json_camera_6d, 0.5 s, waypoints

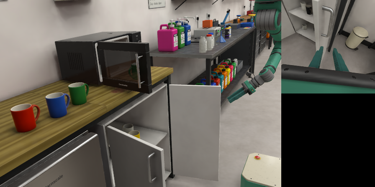R 614 42 1705, -73 58 35, 15 -36 92, 36. Camera 1380, -8 -94 -33
{"arm": {"position": [0.614, 0.042, 1.705], "rotation": [-0.662, -0.729, -0.176, 0.152, -0.360, 0.920], "gripper": 0.036}}

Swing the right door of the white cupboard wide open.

{"arm": {"position": [0.636, 0.045, 1.708], "rotation": [-0.671, -0.721, -0.176, 0.151, -0.365, 0.919], "gripper": 0.036}}
